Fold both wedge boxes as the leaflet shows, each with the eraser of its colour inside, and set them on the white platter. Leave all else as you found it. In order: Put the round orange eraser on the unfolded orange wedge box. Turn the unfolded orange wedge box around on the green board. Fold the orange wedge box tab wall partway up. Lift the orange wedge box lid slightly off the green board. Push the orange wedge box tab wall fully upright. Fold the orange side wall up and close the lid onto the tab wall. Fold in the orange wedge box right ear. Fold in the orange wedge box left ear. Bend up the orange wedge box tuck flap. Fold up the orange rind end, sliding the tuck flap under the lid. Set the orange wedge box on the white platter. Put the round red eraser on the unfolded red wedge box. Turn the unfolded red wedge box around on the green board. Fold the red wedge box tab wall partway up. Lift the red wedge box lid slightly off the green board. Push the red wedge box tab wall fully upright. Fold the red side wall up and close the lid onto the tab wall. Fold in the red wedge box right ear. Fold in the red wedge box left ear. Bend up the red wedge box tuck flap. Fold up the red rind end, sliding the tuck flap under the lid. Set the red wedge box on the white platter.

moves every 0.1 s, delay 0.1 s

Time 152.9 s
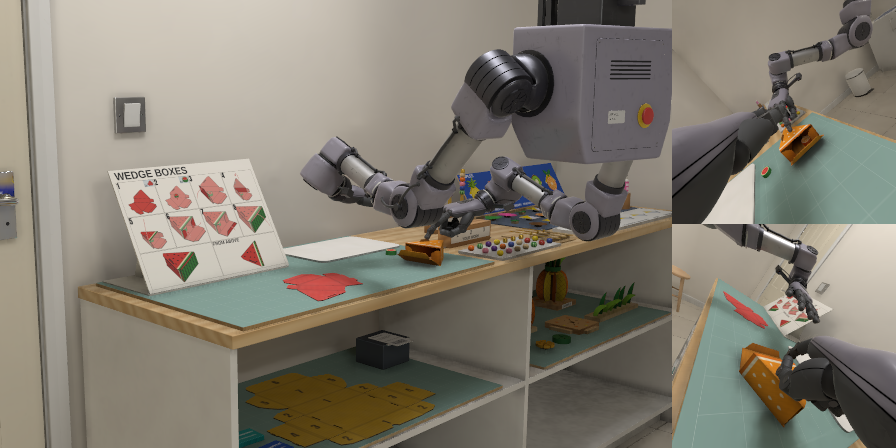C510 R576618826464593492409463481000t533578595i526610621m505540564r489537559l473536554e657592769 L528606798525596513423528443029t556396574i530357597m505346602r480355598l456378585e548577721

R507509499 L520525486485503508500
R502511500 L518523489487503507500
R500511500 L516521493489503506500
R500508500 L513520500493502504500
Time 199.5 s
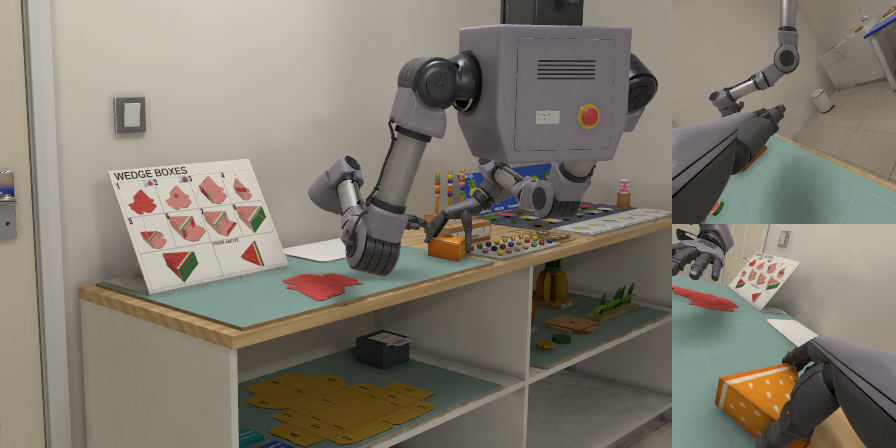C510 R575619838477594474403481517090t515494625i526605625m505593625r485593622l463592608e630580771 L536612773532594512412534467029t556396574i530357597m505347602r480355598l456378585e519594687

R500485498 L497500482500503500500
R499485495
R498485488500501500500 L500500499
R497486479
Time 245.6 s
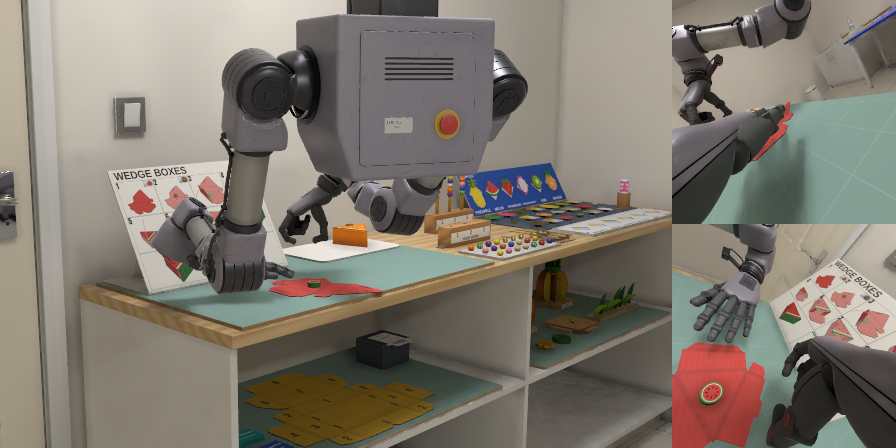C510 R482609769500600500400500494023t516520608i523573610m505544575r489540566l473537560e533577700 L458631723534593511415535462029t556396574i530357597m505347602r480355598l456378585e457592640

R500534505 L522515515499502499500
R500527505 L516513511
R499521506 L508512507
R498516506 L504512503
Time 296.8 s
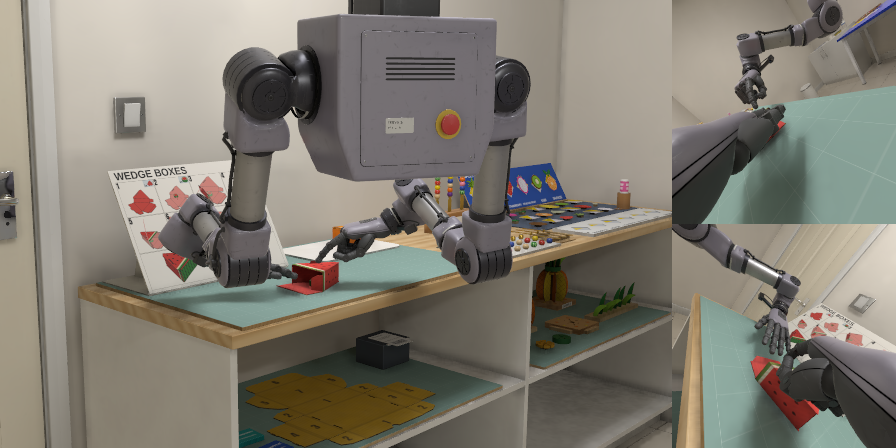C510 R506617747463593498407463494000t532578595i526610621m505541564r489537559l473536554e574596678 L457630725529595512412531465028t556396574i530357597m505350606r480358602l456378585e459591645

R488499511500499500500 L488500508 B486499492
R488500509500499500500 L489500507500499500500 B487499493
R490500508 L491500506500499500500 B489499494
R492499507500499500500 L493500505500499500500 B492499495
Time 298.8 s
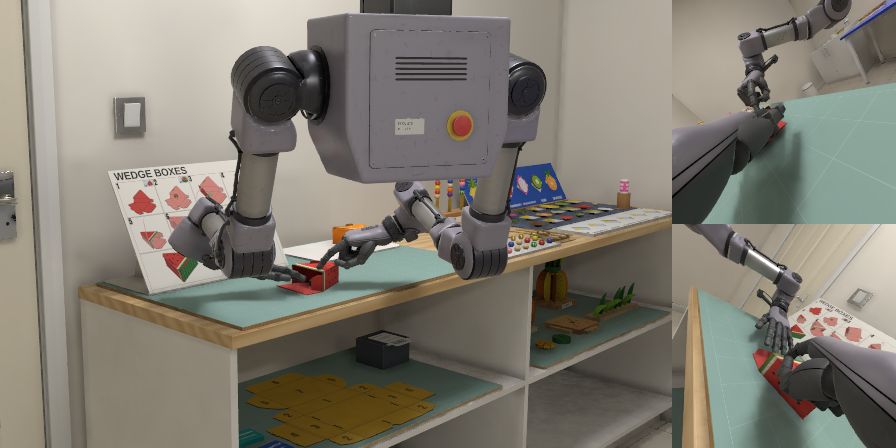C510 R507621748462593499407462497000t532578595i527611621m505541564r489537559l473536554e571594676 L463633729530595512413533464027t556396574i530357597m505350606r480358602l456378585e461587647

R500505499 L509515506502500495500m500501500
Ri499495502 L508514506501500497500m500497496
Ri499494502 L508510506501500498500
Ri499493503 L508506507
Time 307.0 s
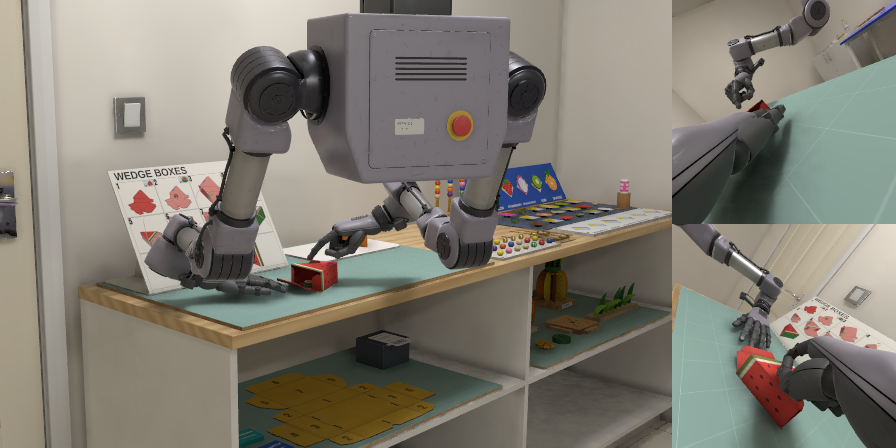C510 R502616755464593499407464497000t532578595i526610621m505541564r489537559l473536554e565590683 L453639723534593514414537464029t556396574i530357597m505347602r480355597l456378585e452587642

hold
hold
R501506498 L503501503
R502512497500500501500 L506502506
R502515497 L508502507
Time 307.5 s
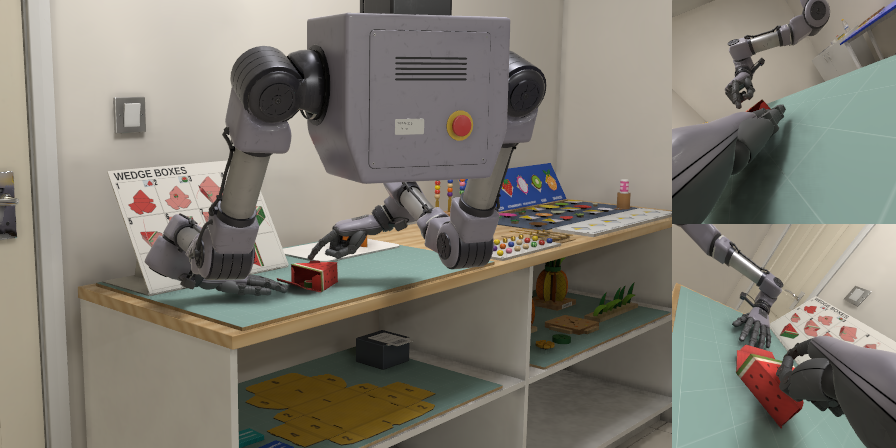C510 R502618754464593499407464497000t532578595i526610621m505541564r489537559l473536554e566591682 L453639723534593514414537465029t556396574i530357597m505347602r480355597l456378585e453587643

R501513499 L508502506
R500512500 L508502507
R500512500 L508501507
R500511499 L508499506
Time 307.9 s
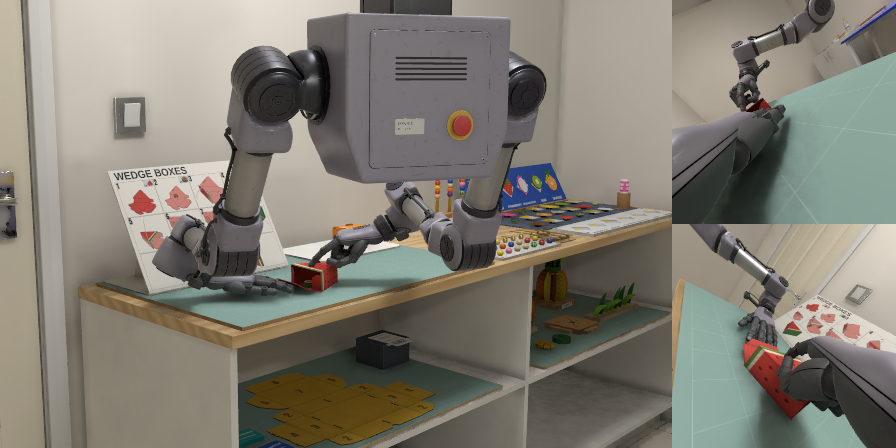C510 R502622754462593499408462497000t532578595i527614620m505541564r489537559l473536554e567591682 L456640726534593514414537465029t556396574i530357597m505347602r480355597l456378585e455586645

R499508499 L507496505m500500499
R499507499500501498500i499494503 L506494506m500500499
Ri499493503 L505493505m500498498
R499506498i499492503 L505492505501500499500m500496495
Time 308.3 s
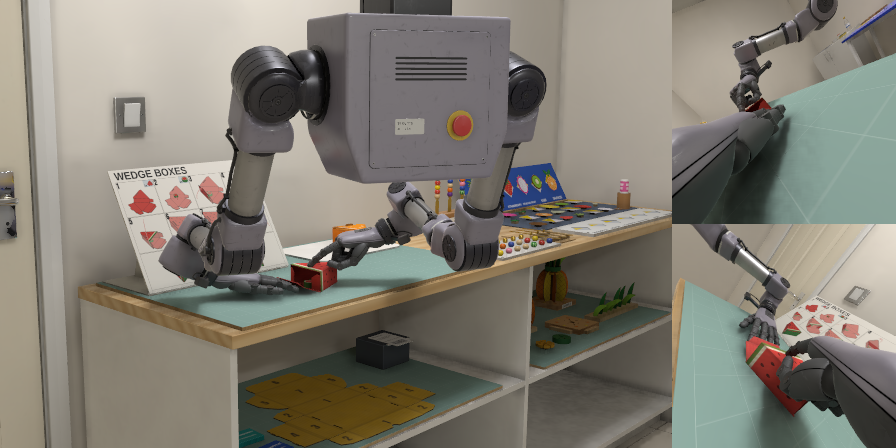C510 R502623754460592499408460497000t532578595i527618618m505541564r489537559l473536554e568591682 L459640728534593514414537464027t556396574i530357597m505351606r480359601l456378585e457586647

Ri499491504 L505491505
Ri499486506 L505490505m500495494
Ri498485506 L505489505m500491491
Ri498484506 L505489505m500490489r499493492
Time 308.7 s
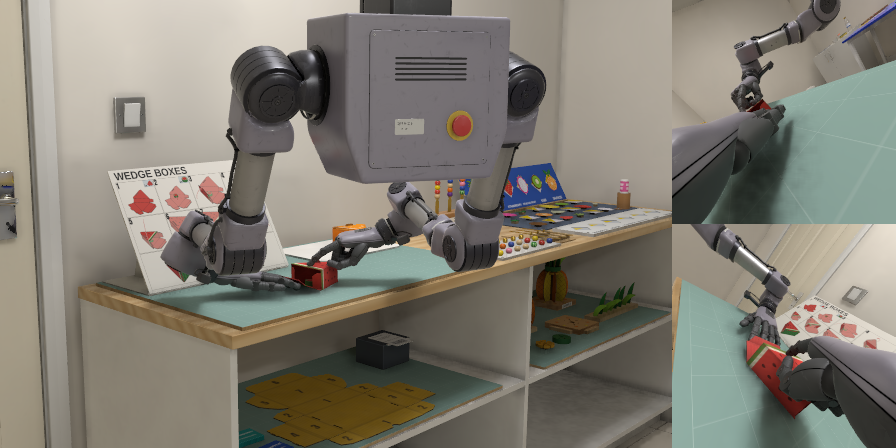C510 R502623755460591499409460498000t532578595i527618618m505541564r489537559l473536554e568591682 L460638729534593513414536464026t556396574i530357597m505353608r481362604l456378585e457586647

Ri499486505 L506489506m500491490r499492491
Ri499486505 Lr499491490
Ri499486505 Lm500490489r499489489
Ri498485505 L504492504m500488486r499488487
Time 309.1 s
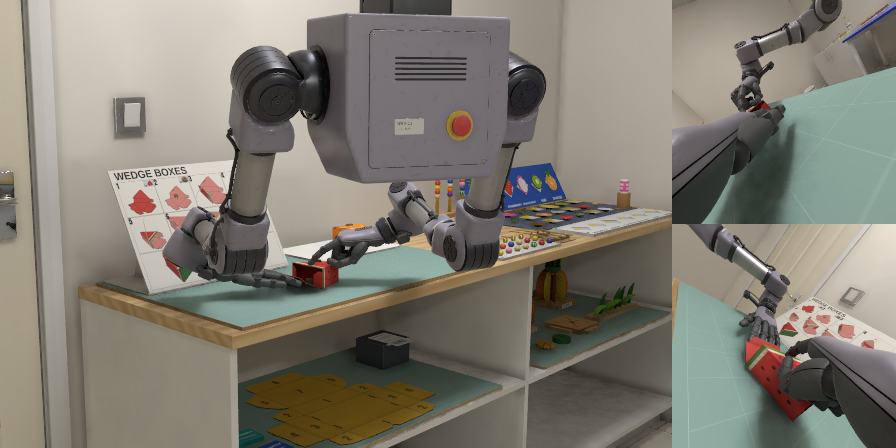C510 R502622755458591499409458499000t532578595i527615619m505541564r489537559l473536554e568591682 L460636729533593513414536464026t556396574i530357597m505354609r481363605l456379586e458586647

Lm500487485r499487484
Ri498484505 Lr498485480
Ri498484506 Lm500487484
Lm500487483
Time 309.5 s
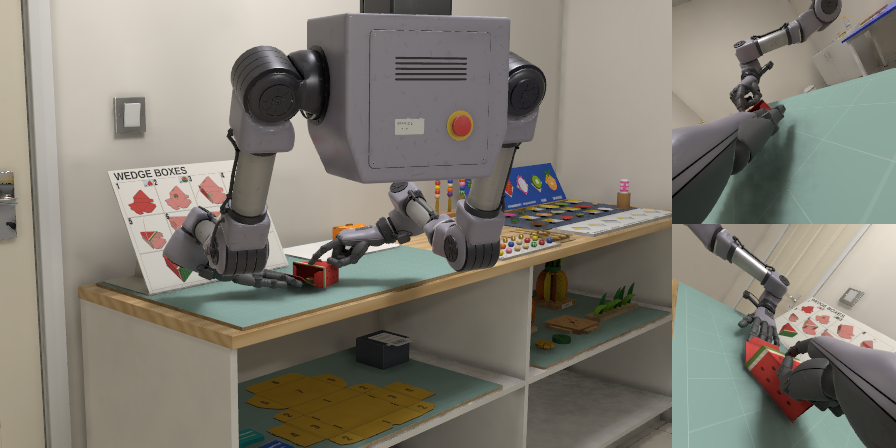C510 R502622755458591499409458499000t532578595i527614619m505541564r489537559l473536554e569591682 L460636729533594512414535464027t556396574i530357597m505351607r480360603l456378585e458586647

Ri498483506 Lm500487482r498487481
Ri498481506 L503493504m500486481
Ri498480506 L502496503r499487481
L500498502
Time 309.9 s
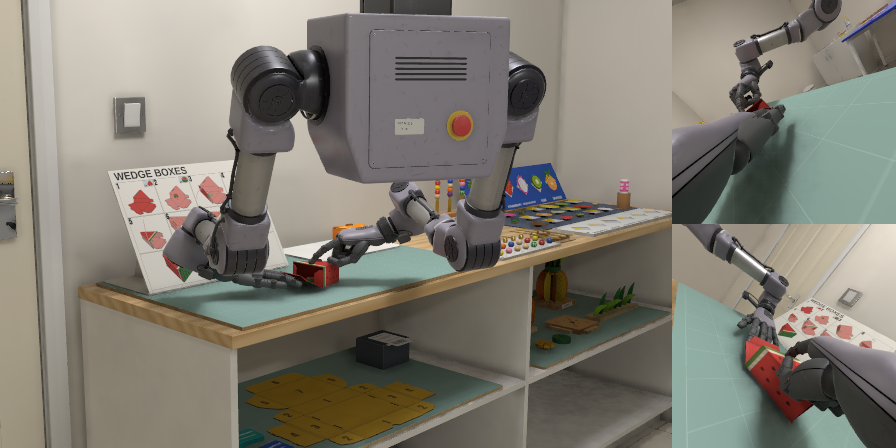C510 R502621755457591499410457499000t532578595i527614620m505541564r489537559l473536554e569591682 L460637729533594512414535464028t556396574i530357597m505349604r480357600l456378585e458586647

Ri498480506 L499499501m500488482r499492488
Ri498479507 L497500500m500489483r499492487
L495500497m500489483
Ri498477507 L491500494
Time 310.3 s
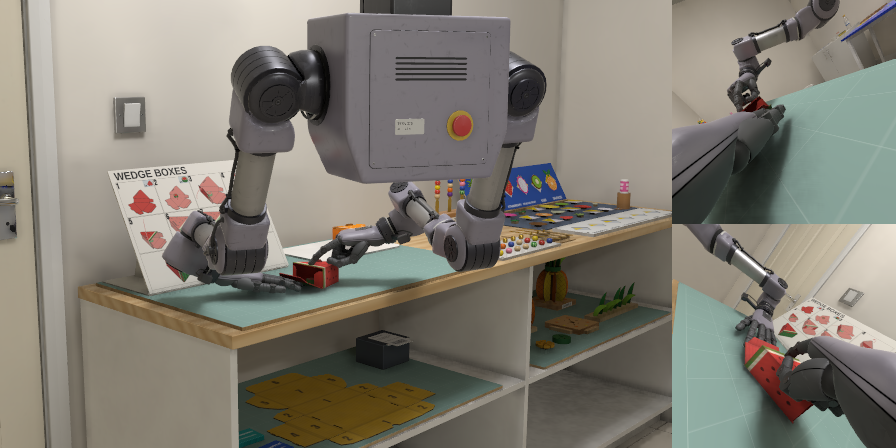C510 R502622755458591499409458499000t532578595i527614620m505541564r489537559l473536554e568591682 L459639728532594512413535464031t556396574i530357597m505344599r480353595l456378585e457586647

Ri498478506 L489499492r499494489
R501508497i498479506 L487498490m500492486r499495489
R501502498i498479506 L486497489m500493488r499495489
R501496498i498479505 L488500489m500496493r501504505
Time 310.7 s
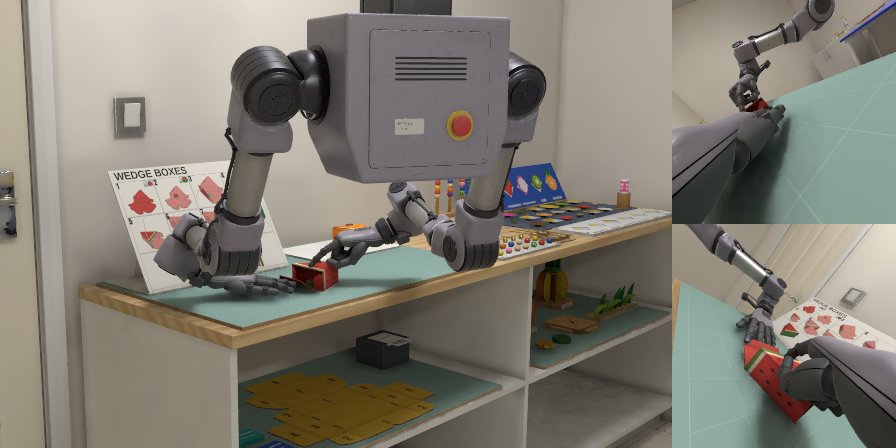C510 R502622755459591499409459498000t532578595i526611622m505541564r489537559l473536554e568591682 L455639725534593514414536465034t556396574i530357597m505338590r479348587l456378585e453586644

R502492498 L493502492m500504506r501507511
R502491498 Lm500507511r501508513
R502495499i499491501 Lm500508511
Lm500506508
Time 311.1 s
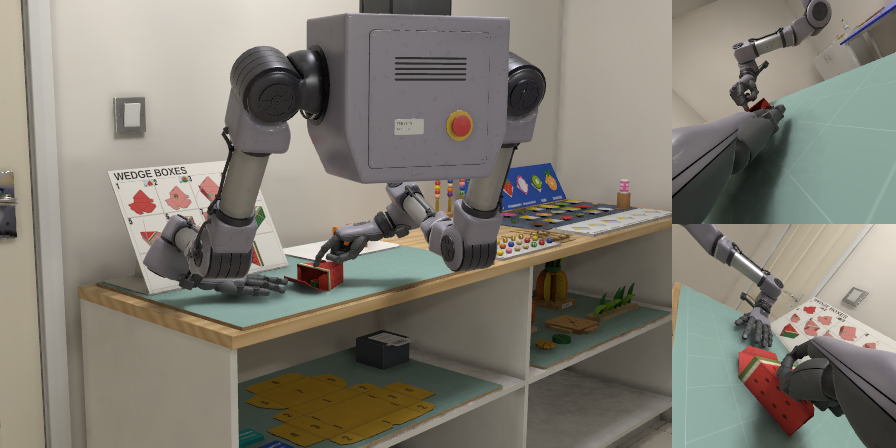C510 R502619754461592499408461498000t532578595i525596625m505541564r489537559l473536554e567591682 L452639723535593515414538465033t556396574i530357597m505340594r480354595l456378585e452587642

Ri500501500 L500500499
Ri500504500
Ri501506499 Lm500501501
Ri501506499
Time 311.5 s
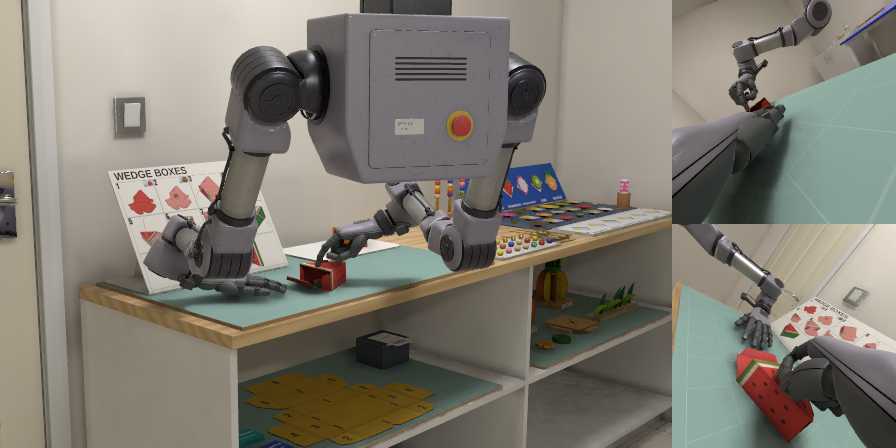C510 R502618754462593499407462498000t532578595i525596626m505541564r489537559l473536554e567591682 L452639723535593515414538465030t556396574i530357597m505346601r480356598l456378585e452587642

Ri501507498
R499500500i501508498 L499500500
Ri501509497
hold
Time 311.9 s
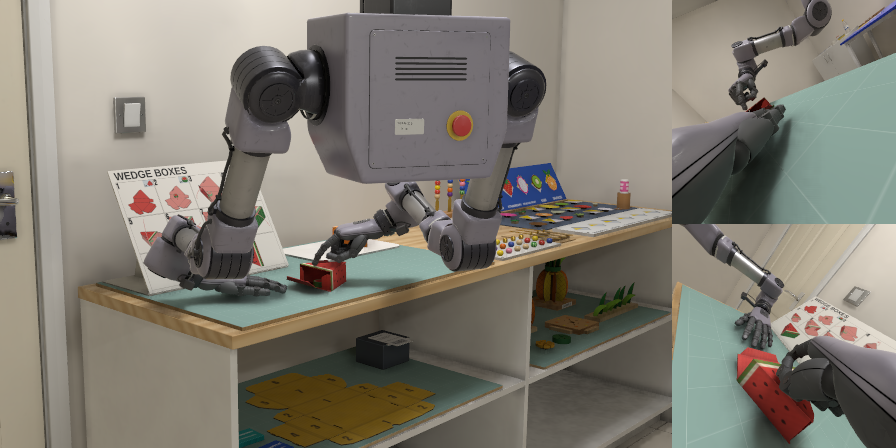C510 R502618754462593499407462498000t532578595i526603624m505541564r489537559l473536554e566591682 L452639723535593515414538465029t556396574i530357597m505347602r480356598l456378585e452587642

hold
R506500502 L504492498500499500500
R511500504500499500500 L509483497499499500500
R514502504500498499500 L514479499497499502500
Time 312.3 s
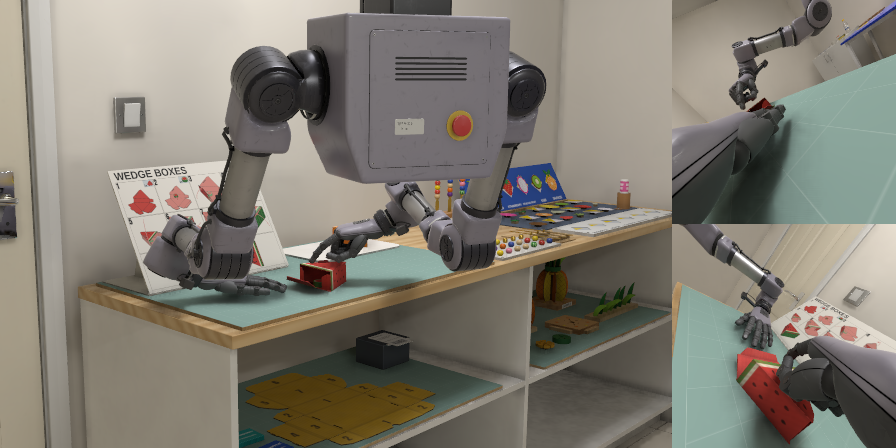C510 R503618754462593499407462498000t532578595i526610622m505541564r489537559l473536554e567591682 L452638722535593515415538464029t556396574i530357597m505347602r480356598l456378585e452587641

R512503504 L516478503494500505500
R507506503 L518479507490501508500
R503508501 L519481510487501510500
R501509500 L517485511488501509500
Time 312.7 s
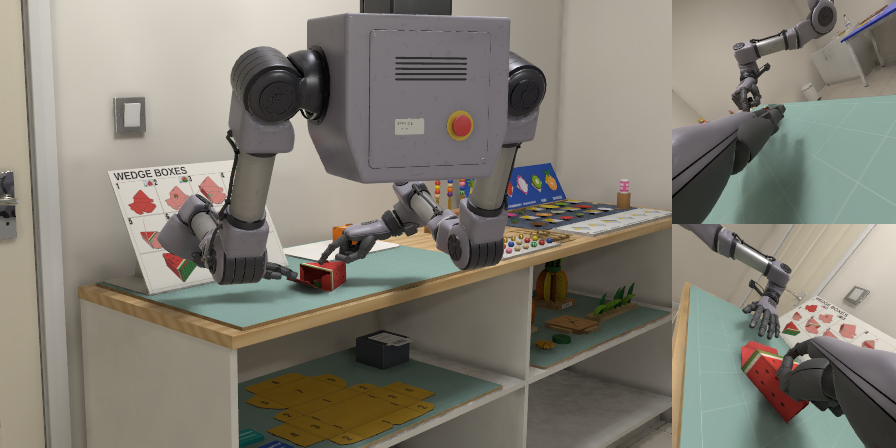C510 R507620756463593499407463496000t532578595i526610622m505541564r489537559l473536554e571590684 L459629723528596507412529461029t556396574i530357597m505347602r480356598l456378585e460588643

R500509500 L516490511490501507500
R500507499 L515500511494501504500
L515507512
L513509511
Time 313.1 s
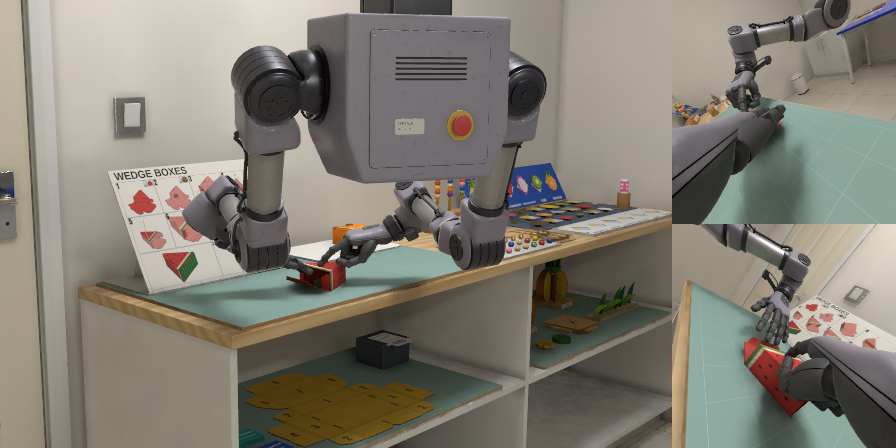C510 R508622756462593499408462496000t532578595i527614619m505541564r489537559l473536554e572591684 L466626728519598492410514459029t556396574i530357597m505347602r480356598l456378585e469584654

Ri499494502 L512508510
L511507509
Ri499493503 L509506507
Ri499494503 L509505507
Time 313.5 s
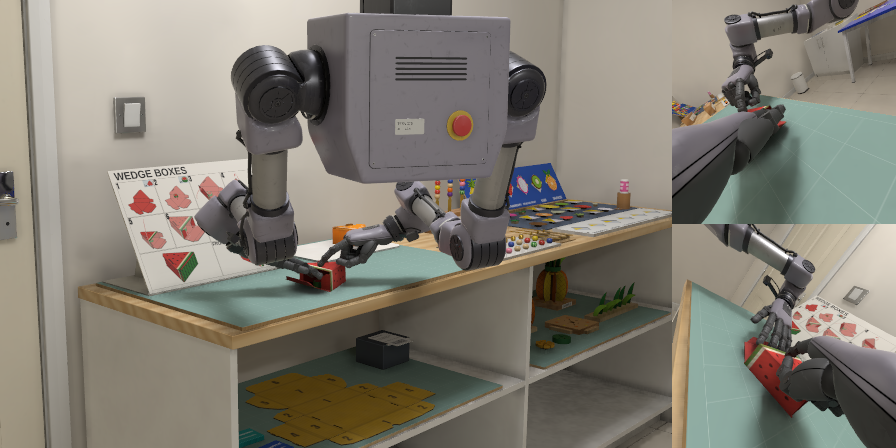C510 R508622756462592499408462496000t532578595i527614619m505541564r489537559l473536554e572591684 L470629732519598492410514459029t556396574i530357597m505347602r480356598l456378585e471582657

L508505507
Ri499492503 L505503504
Ri499491504 L502501501
Ri499490504
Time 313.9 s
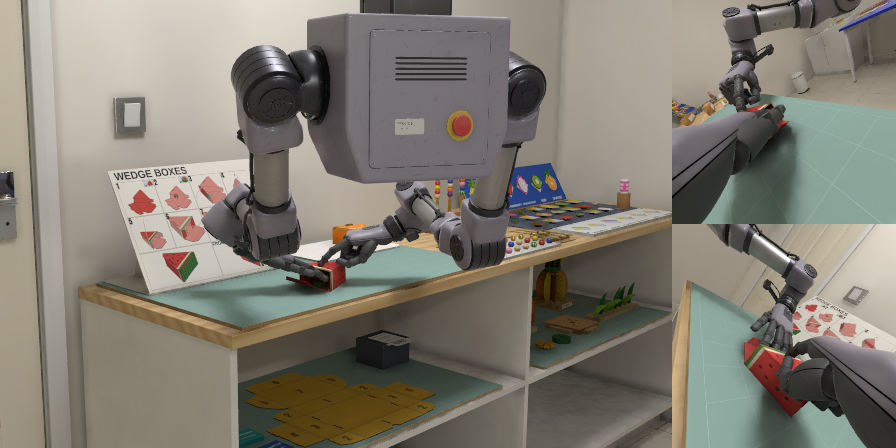C510 R508622756462592499408462496000t532578595i527614620m505541564r489537559l473536554e572591684 L473631735519598493410514459029t556396574i530357597m505347602r480356598l456378585e472580659

Ri499490504
Ri499491503 Lm500499499
Ri499491503 L500500498
Ri499490503 L496498495
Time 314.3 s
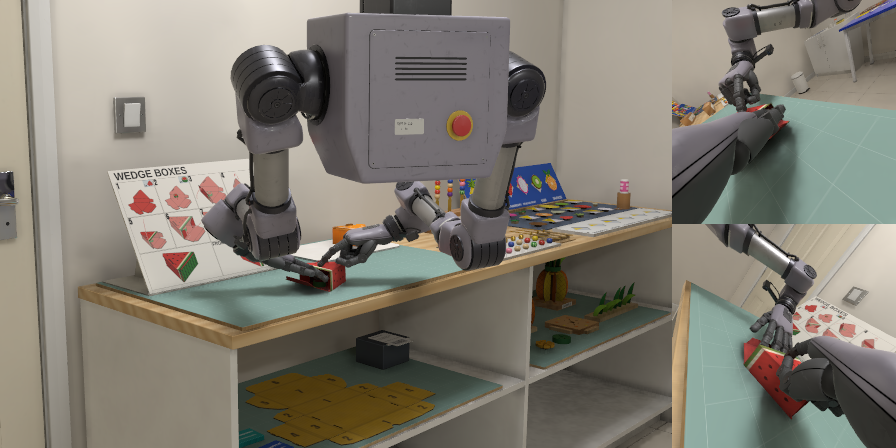C510 R507622756461592498408461496000t532578595i527612621m505541564r489537559l473536554e572591684 L473631735519598493410514459029t556396574i530357597m505347602r480356598l456378585e473580658

Ri499489503 L492498492501500500500m500499499
L492502493504500498500
R500503499i499489504 L494507495507499496500
R501498499i499489504 L497510497510498493500m500501501
